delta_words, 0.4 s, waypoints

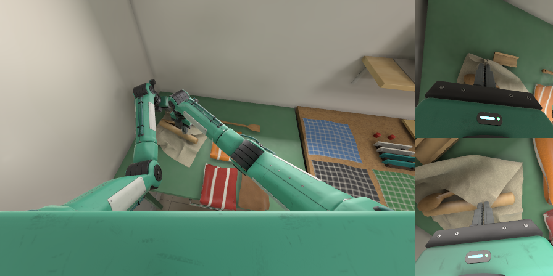R -117 668 512, 0 100 0, 86 0 -51, 4. L -223 647 646, 27 88 39, 96 -21 -17, 3. Base. Head 0 55. Camera 1505, 0 82 57, 100 0 0

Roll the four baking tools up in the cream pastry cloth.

R down 2 open 3 L right 0 open 2 B500500500
